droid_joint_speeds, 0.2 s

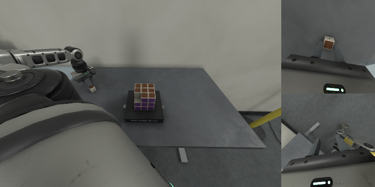R joints 121 78 -105 122 104 -100 -66, 339 -325 1011, 0 0 -100, -94 -34 0, 51. L joints 88 119 -104 100 88 -74 -101, 177 602 837, 0 0 -100, -99 -14 0, 33. Torso joints 373. Base. Head 46 47. Camera 96 57 1246, 48 49 -73, 72 -70 0

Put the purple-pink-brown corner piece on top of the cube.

[0.00, 0.00, 0.00, 0.00, 0.00, 0.00, 0.00, 0.54, 0.00, 0.00, 0.00, 0.00, 0.00, 0.00, 0.00, 0.87, 0.000, 0.000, 0.000, 0.00, 0.00, 0.00]
